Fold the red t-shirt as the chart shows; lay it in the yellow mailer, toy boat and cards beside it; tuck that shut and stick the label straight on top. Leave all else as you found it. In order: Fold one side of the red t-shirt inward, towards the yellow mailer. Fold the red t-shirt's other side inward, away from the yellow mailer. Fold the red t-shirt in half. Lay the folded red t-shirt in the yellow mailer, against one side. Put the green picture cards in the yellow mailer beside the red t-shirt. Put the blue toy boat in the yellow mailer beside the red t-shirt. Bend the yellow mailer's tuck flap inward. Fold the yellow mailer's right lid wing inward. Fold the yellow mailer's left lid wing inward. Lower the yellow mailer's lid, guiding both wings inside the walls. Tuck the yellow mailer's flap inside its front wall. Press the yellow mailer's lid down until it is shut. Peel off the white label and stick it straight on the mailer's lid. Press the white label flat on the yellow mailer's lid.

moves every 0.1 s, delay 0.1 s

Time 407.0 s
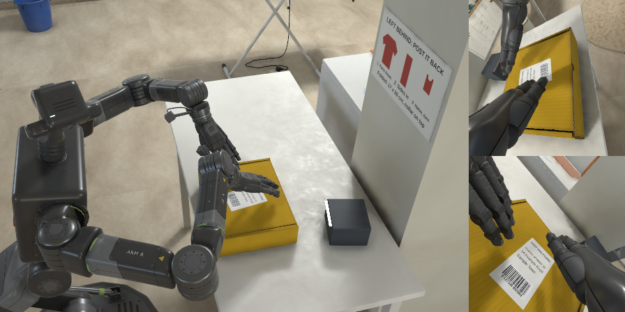C541 R507774512498600497583503556030t556604574i527643596m504653602r483642602l460622585e478735420 L479771554490599510432486572030t556396575i527356597m504346602r482355598l460377586e420750619

R498500493499492501500 L498503491
R498500493499492501500 L498503491
R499501492499493501500 L498503491
R499501492499493500500 L498503490500501500500
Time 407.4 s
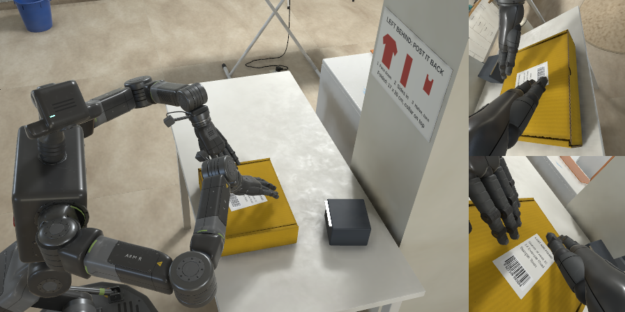C541 R506775509497600495576506565030t556604574i527643596m504653602r483642602l460622585e477735417 L479773550490599510432486572030t556396575i527356597m504346602r482355598l460377586e421750617

R499501493499493500500 L498503491
R499500493499492501500 L498502491
R499500493499492501500e497499493 L498502491
R498501493500492501500e497499493 L499502490
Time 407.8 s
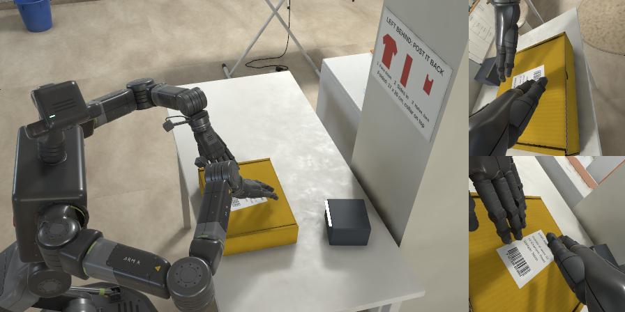C541 R506775506496600494569507572030t556604574i527643596m504653602r483642602l460622585e476736414 L479774546490599510433486573030t556396575i527356597m504346602r482355598l460377586e423751616

R498501493499492501500 L499503491501501499500
R499501493499491501500 L498503491
R499500493499490501500 L498502491
R498501493499489502500 L498503491
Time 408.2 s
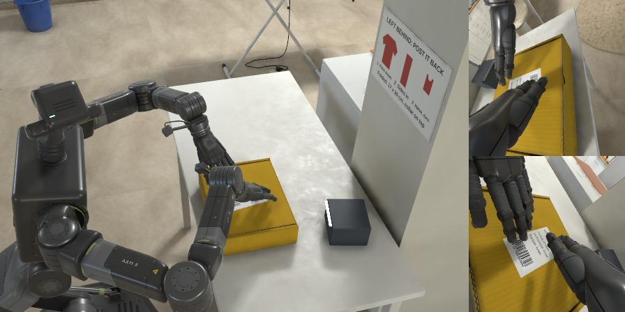C541 R506776503496600492560509580030t556604574i527643596m504653602r483642602l460622585e475736411 L478776543491599511433486573030t556396575i527356597m504346602r482355598l460377586e425752614

R498501493498488502500 L498503491500501500500
R499501493498487502500 L498503492
R499501495498486501500 L498502493
R499501496499486501500 L499502495
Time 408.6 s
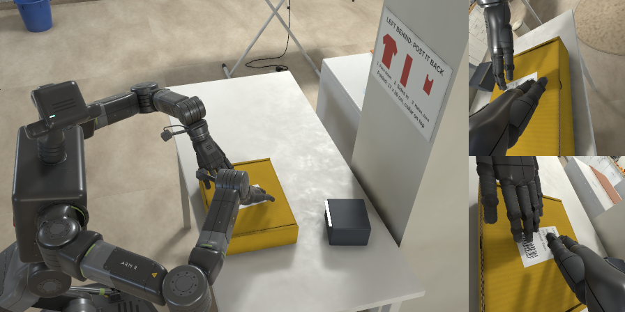C541 R506777500495599489545512588030t556604574i527643596m504653602r483642602l460622585e474737410 L478777539491599511434486574030t556396575i527356597m504346602r482355598l460377586e426753613

R499501498499490501500 L499501497500501500500
R499502499 L499502499
R499503500 L499503499
R499504500 L499503500
